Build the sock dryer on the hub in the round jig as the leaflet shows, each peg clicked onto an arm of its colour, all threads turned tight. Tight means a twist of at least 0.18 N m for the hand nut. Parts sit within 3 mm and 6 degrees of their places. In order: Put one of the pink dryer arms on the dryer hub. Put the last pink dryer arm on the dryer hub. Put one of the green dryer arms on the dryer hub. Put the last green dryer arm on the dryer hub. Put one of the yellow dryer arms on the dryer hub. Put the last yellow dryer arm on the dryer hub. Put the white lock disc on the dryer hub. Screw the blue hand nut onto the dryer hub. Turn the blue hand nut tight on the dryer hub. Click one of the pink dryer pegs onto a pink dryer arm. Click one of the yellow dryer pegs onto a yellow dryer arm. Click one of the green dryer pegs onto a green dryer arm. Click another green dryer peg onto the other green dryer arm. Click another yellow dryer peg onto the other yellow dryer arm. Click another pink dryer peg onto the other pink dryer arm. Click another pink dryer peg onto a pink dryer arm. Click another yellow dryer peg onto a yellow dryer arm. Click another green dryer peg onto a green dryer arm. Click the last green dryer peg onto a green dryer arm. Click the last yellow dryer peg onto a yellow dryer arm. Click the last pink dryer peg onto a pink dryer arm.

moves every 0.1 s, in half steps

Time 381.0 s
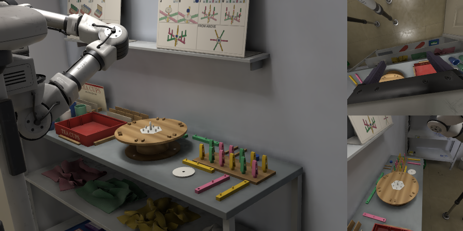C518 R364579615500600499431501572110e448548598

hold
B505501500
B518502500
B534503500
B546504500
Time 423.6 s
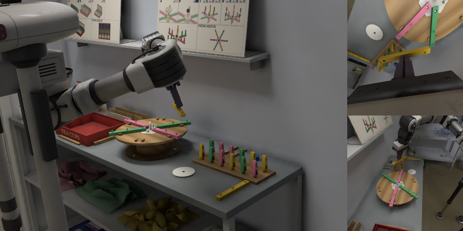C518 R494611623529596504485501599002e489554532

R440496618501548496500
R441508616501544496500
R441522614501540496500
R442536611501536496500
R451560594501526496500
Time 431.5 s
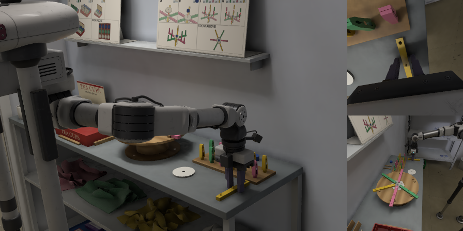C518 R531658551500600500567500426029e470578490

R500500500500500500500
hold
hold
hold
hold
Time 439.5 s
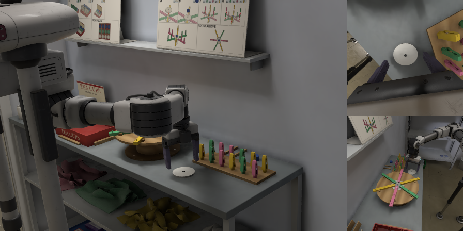C518 R493651588500600499589500546092e479579500

R500508500502500501500
R502518499
R502528499
R502532499e501524498
R500528500
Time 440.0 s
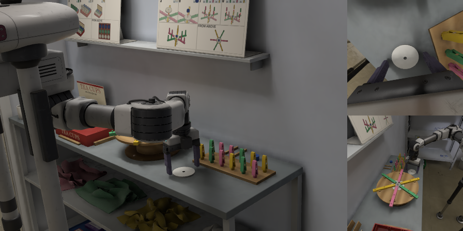C518 R494657587500600500589500546092e479582500

R500520500
hold
hold
R500500500
R500500500501500498460
R500500500500500500460
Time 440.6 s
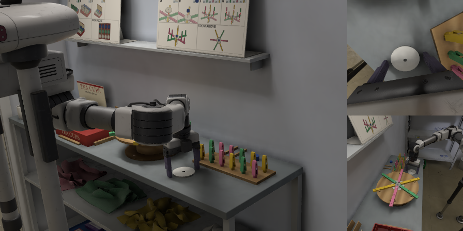C518 R494658587500600501589500546092e479584500

R500500500500500500460
hold
R500500500500500500460
R500500500500500500460
R500500500500500500490
R500500500500500500490
R500500500500500500490
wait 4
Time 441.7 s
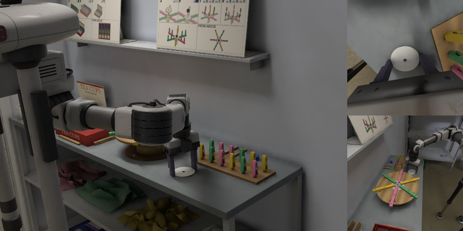C518 R494658587500600500589500546070e479584500

R500484500
R498462499
R497428503
R495400511
R486382527
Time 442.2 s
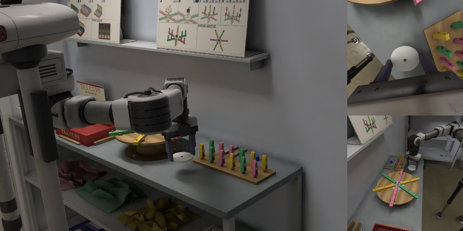C518 R493642589500600500589499546070e478577500

R474384547
R461402574
R452426597
R444452613
R440472620
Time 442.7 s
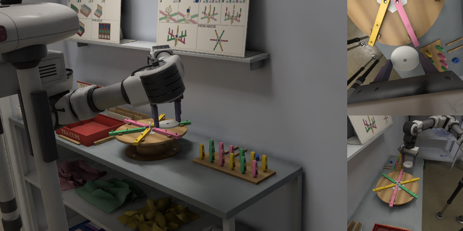C518 R482622611500600500589500546070e486563518

R439488622
R439500622
R441512614
R448520604e517512619
R465526573e510516582
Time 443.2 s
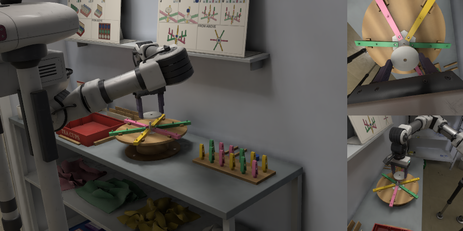C518 R468624639500600499589500546070e493560551

R480528540
R494520515502500501500
R497510503
R500504500
hold
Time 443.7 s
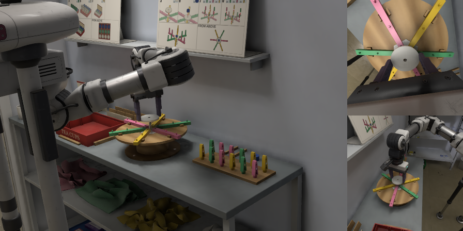C518 R466628642500600500589500546070e494563557

hold
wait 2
R502504501
R502510501
R501512502
R499512502
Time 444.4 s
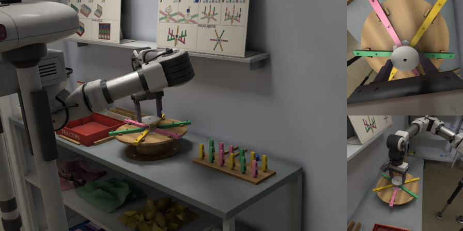C518 R467630643500600500589500546070e494563557

R500512500
R501512498
R500514500
R500516500
R500518500
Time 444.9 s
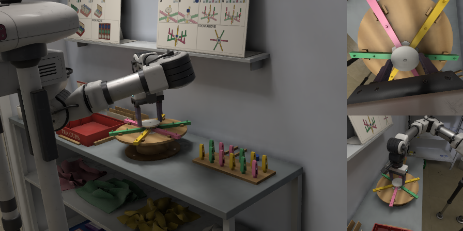C518 R467633643500600500589500546070e495565558

R502516501
R500514500
R500510500
hold
hold
R500502500500500500522
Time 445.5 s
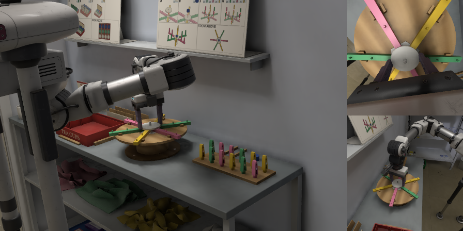C518 R467636643500600500589500546070e495566558

hold
hold
hold
hold
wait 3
R500486500
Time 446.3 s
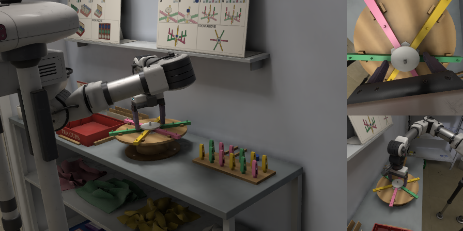C518 R467636643500600500589500546092e495566558

R504472499500498500500
R522468487500490500500
R545478471502480499460
R577490455506466493460
R599498442508454488460
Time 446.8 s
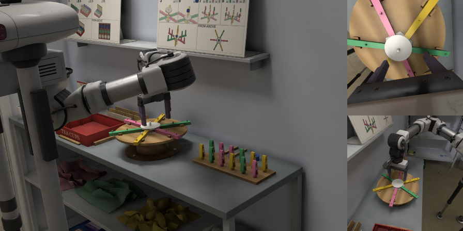C518 R473630639501600501584498555092e495565549

R612500440510444480500
R616502441511440474460
R616504443511438470472
R617506445509438467500
R618508450508438465500
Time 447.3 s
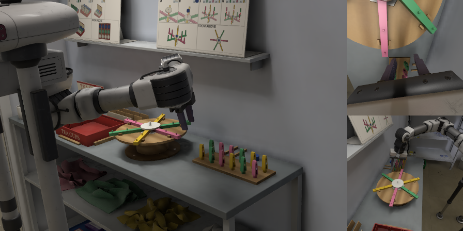C518 R504631623519597517539477589046e490570523

R620512450504440464500
R621518453499444465500
R620524457496448468500
R621532461494454476500
R618540464490462483500
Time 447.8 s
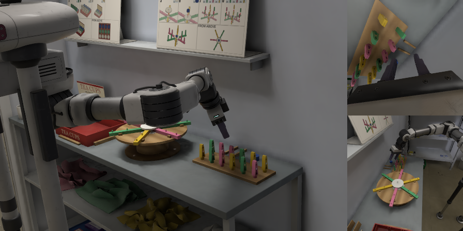C518 R535636612533590530486473595046e485577509

R606546471487474496500
R585548478481486509500
R555544480466494532500
R530536481456500548500
R511524491461502543500
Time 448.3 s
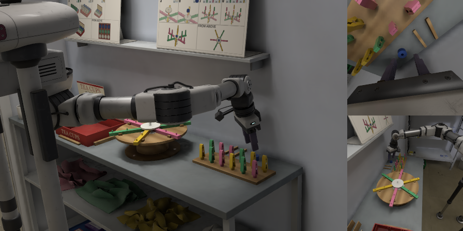C518 R554647605514598512476491597046e492579526

R505518495475502528500
R501512496487502515500
R501508498494502507500
R499504502
hold
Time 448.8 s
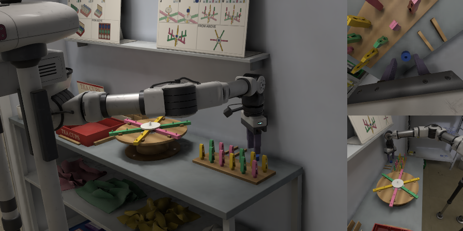C518 R555650604500600500478500598046e495580537

hold
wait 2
R502510501
R505518504
R505528504
R503532503
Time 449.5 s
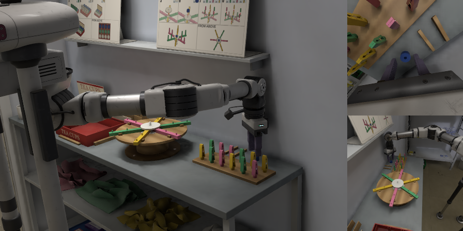C518 R556654604500600500478500598046e496582538

R502530501
R502520501
R500510500
hold
hold
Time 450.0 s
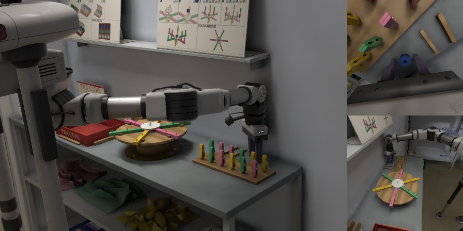C518 R556658604500600500478500598046e496585539

R500500500501500498460
R500500500500500500460
R500500500500500500460
R499500502500500500460
R500500500500500500471
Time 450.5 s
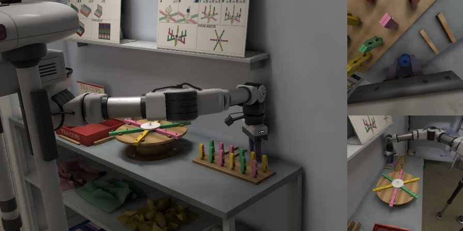C518 R556658604500600500478500598028e496585538

hold
hold
hold
R500484500
R495466503503498497500
R482442512516490480500
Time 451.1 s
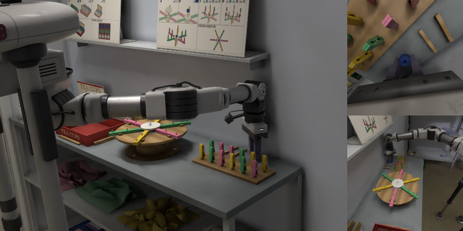C518 R556655605501600501478499597028e496583538

R465428521530480461500e470474392
R442422528534470453500e457472378
R422424534527462454500e458476399
R403436542510452465500e468464437
R392442545494446478500
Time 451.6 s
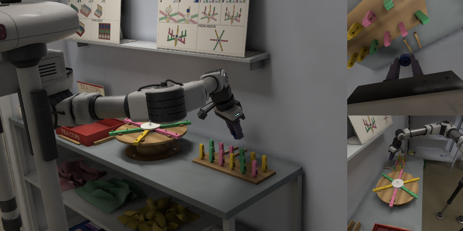C518 R540637612531591527450492586028e487575514

R386454545481442486500
R385462547473440492500
R384474551469438498500
R381480554468438504500
R381488556466440511500
